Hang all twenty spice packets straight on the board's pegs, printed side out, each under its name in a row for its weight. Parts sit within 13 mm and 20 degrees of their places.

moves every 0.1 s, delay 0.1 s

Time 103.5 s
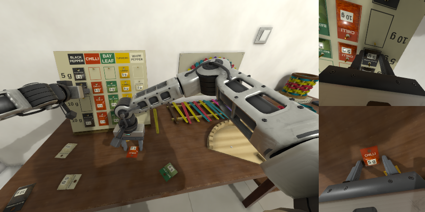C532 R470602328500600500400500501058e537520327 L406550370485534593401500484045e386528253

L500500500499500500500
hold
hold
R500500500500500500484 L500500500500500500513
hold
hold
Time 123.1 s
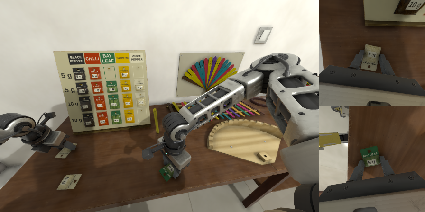C532 R509602305500600500443500582045e573516323 L396601329503594534600500493045e379542240

hold
R500499500 L500499500
R500497500 L500496500500500500497
R500494500 L500490500
R500488501 L503483501500503501500
R500483502501501500500 L508479503501507503500
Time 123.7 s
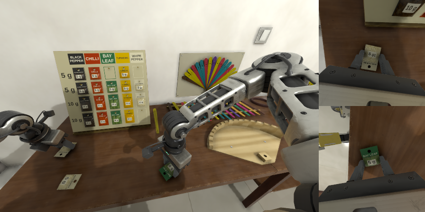C532 R509599306500600500443500582045e574515322 L396597329503594534600500492045e379541240

R500478506502503500500 L518481506503516507500
R498473512503505501500 L527486510505526512500e503492507
R497469519505509501500 L535491513507534517500e506493513
R497467525507513502500 L541494515508538520500e508493516
R496466530509514503500 L544496515507539522500
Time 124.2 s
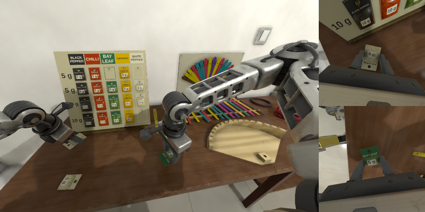C532 R508584314498600508455492589045e578508318 L412590335499590543579527445045e382537246

R496465532509515503500 L544495515507539523500
R496465533509516504500 L543495515507539524500
R495466533509516505500e502485492 L543495515506538525500
R495466533509516505500e500486493 L544495515506537526500
R495465533509515505500e499489495 L544496515506536528500
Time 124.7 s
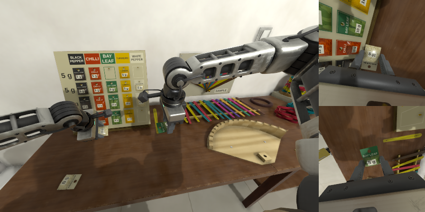C532 R506564332495597526484474595045e580501314 L436587343495582557503557418045e391533259

R496465532509515506500e499491496 L543496515505535529500
R496465532509515507500e498490496 L543495516504534530500
R495465533509514507500e496490496 L543495515504533531500
R495465533509514508500e495491497 L543495515504533532500
R496465533509514509500e495491497 L543495515503531532500
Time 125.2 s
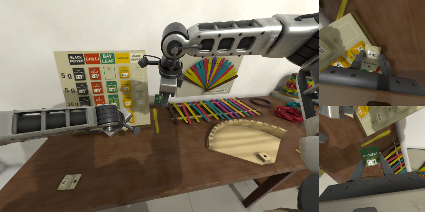C532 R503545350493590543516459590045e578496312 L461585352490572568425540448045e410525273

R496466532509514509500 L541495515503529532500
R496470528507512508500 L533497515502524527500
R497475523506510507500 L524499514502517520500
R498483516505507505500 L513501511501509511500
R499489510503504503500 L505501507500504504500
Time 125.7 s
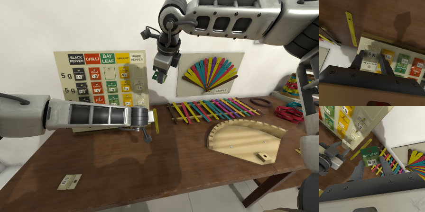C532 R502530364491583555540452578045e575493311 L477584359488565575401501483045e428521280

R499495505 L500501503500501501500
R499499501
L500500500
hold
L500500501
L499501504
L499502508499500500500
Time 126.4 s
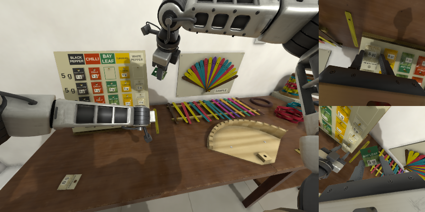C532 R501528365491582556541452577045e574493311 L477584361488565575401500484045e429522281

L498504511
L498505512
L498505510
L499503507
hold
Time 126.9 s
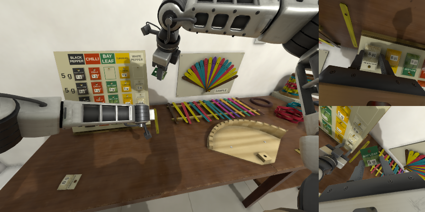C532 R501528365491582556541452577045e574493311 L476586366488565575401500484045e431524282

L500501500
hold
hold
L500500500500500500513
hold
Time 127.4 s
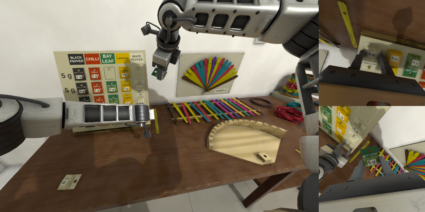C532 R502528365491582556541452577045e574493311 L476587367488565575401500484045e431525282

hold
hold
hold
R496500500501502501500 L501498496
R491500501503503503500 L501496490
R483501502504506505500 L500494482500499499500
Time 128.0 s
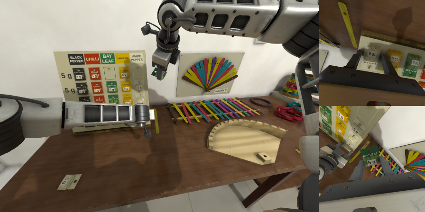C532 R500528365491581557543451576045e573492312 L476586365488565575401500484058e430523281

R476501502505509508500 L498493474498498497500
R468501503508511511500 L489495467495493492500
R463500504509513514500 L478498462492488487500
R460501504509513515500e467493503 L467502459489483482500
R459501504509513516500 L460504457486478479500
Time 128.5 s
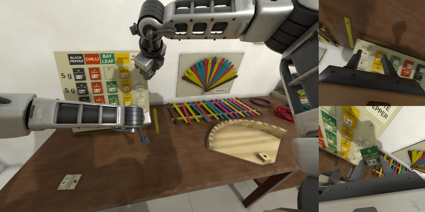C532 R484529367489571569567454558045e559489314 L469584348489573567405513471058e414519275

R459501504510513517500 L457506456485475479500
R459501504510512518500 L456507456484474481500
R459501504509511518500 L456506455484473483500e461501467
R459501504509511518500 L457506455484472484500e466501466
R460501504509510519500 L457506455483471486500
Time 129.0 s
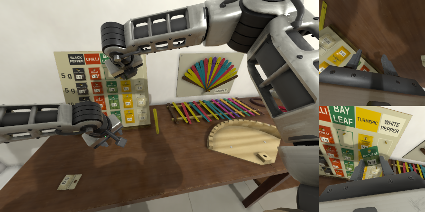C532 R461530370486553584590471533045e537491315 L446587324493592540439528426058e392520258

R461501505509509519500 L456506455483470488500
R466501506507507516500 L457506456483470491500
R472502506506505513500 L459507458483472493500
R480502506505503510500 L468508466486477495500
R487502506503502506500 L476510475490483497500
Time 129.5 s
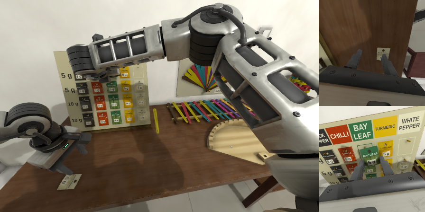C532 R443530373485536592598496517045e521498314 L423590301499600508491508401058e379523239

R494502505501501503500 L486509486494490499500
R498502504 L495506495497496500500
L499503499
hold
hold
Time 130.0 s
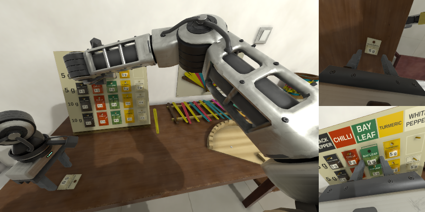C532 R440531375485534593599500516045e519500314 L418593295500600500504500400058e378524237

hold
R500501504 L500507500e501499502
R499503508 L500515500
R498505512 L500517500
R497505513 L500516500
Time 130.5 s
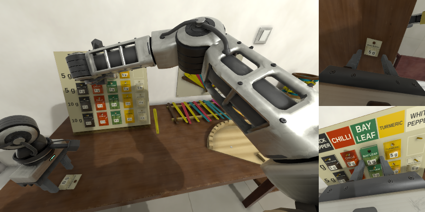C532 R440532378485534593599500516045e518502315 L418598295500600500504500400058e378526238

R498504510 L500512500
R499503506 L500507500
R500502503
L500501500
hold
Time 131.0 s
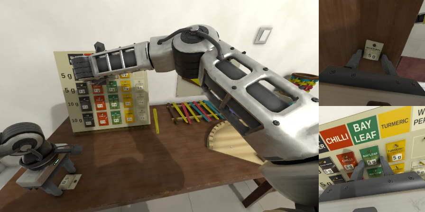C532 R439534381485534593599500516045e517504315 L418602295500600500504500400058e378527238

hold
R500500500500500500513 L500500500500499500484
hold
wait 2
L500499500
R501498497e500494497 L500495500
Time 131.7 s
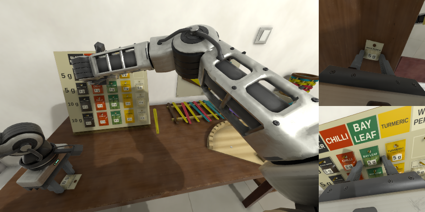C532 R439534381485534593599500516058e517504315 L418602295500600500505500400045e378527238

R502497493e501493497 L501490500501500500500
R503495486 L503482502502499500500
R506494483 L505474507503496500500
R513492483 L512469518507489500500
R523493485 L519468529512483501500
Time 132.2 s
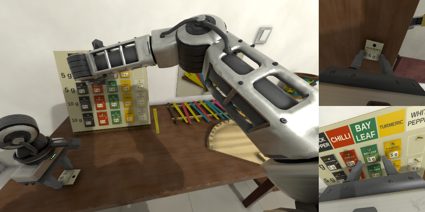C532 R441531375485534593599500516058e521498314 L420592298500600504510504401045e379523239

R535496492 L525467537516479500500e512482519
R544498498 L529466542518476498500
R550499501 L530467544519475496500
R551499502e549493502 L530467544520475495500
R552499503e550494499 L529466543521476493500
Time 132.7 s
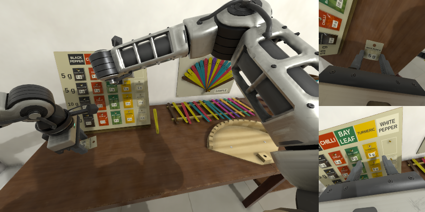C532 R464530372485534593599500516058e544492317 L434574319494594534550532420045e388515251

R553499503e551499497 L529466543521477491500
R553499502e552503495 L529467544521478489500
R552499502e552506492 L530467544521479488500
R552499503e552510488 L530467543521480486500
R552499503e552514485 L529467543522481485500
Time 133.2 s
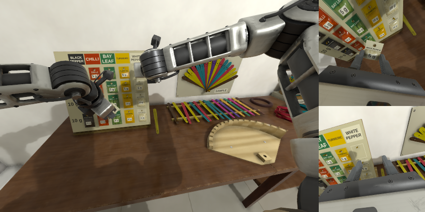C532 R493529373485534593599500516058e574495313 L451555344490575565583542464045e402511264

R552499502e553524485 L529467543522482484500
R551499502e551532484 L529467543522484482500
R546500503 L529468544522486481500
R538499502 L527469543522488482500
R526500501e522522488 L521476537518491485500
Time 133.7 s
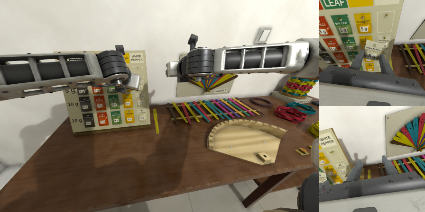C532 R520529374485534593599500516058e599510303 L468537368486548587598517506045e420513276

R515500501e512516494 L515483530513494488500
R507500501 L507492520508496493500
L502499511
L499501505501500499500
hold
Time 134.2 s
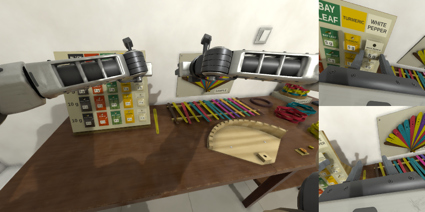C532 R526529374485534593599500516058e603514301 L474531380485534593599500516045e429516280

L499500500
hold
hold
L500502503500500501500
L500504507
L499505511
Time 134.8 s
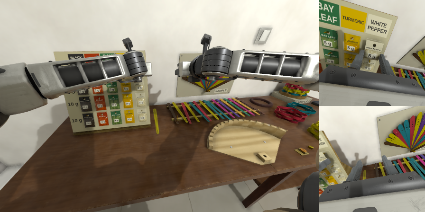C532 R526528374485534593599500516058e603514302 L473531381485534593599500516045e430517280

L498505513
L499504510
L499503506
L500502503
hold
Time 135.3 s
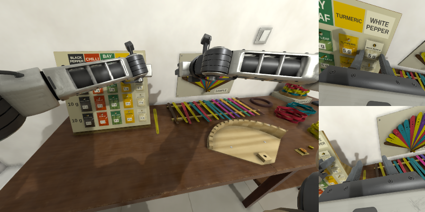C532 R526528374485534593599500516058e603514301 L473534386485534593599500516045e433518281

hold
hold
L499500500500500500513
hold
L500500500
hold
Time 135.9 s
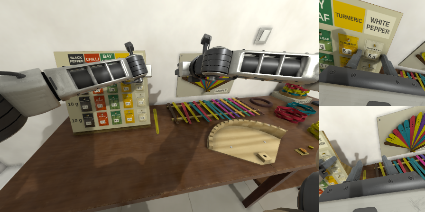C532 R526529374485534593599500516058e603514301 L473534386485534593599500516058e433519281

L501499498
L501498493
L501495486
L500492479
L492491473
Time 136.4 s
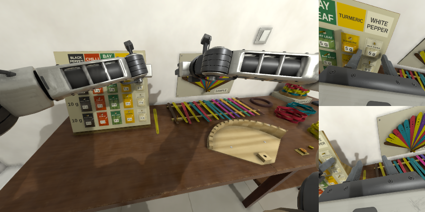C532 R526529374485534593599500516058e603514301 L473532380485534593599500516058e429516280

L480492469
L466494467e457490480
L456495466e451491473
L451495465
L449495465
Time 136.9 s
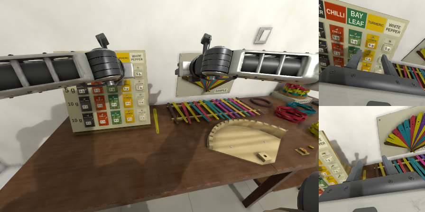C532 R526528374485534593599500516058e603514301 L454528362485534593599500516058e405512267

L448496465
L448496465e458501455
L449497465e462502451
R500500500 L449497465e466505447
L451496467
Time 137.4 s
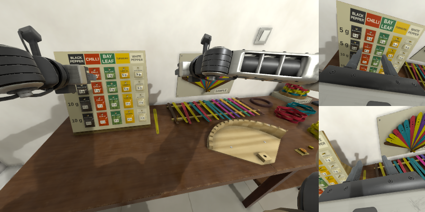C532 R526528374485534593599500516058e603514301 L426526342485534593599500516058e382514242

L454496469
L463497474
L475498483
L487499491
L495500497
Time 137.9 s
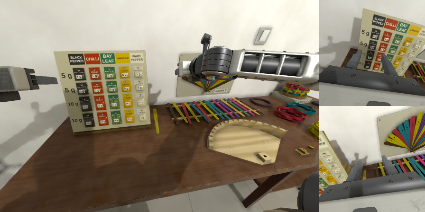C532 R526528374485534593599500516058e603514301 L409524330485534593599500516058e374519222

L499500500
hold
hold
hold
hold
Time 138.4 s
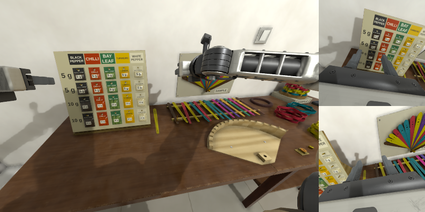C532 R526528374485534593599500516058e603514301 L408524330485534593599500516058e374519222

hold
hold
hold
hold
hold
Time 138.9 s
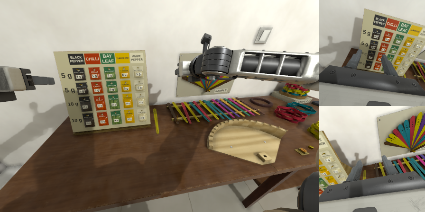C532 R526528374485534593599500516058e603514301 L408524330485534593599500516058e374519222

done
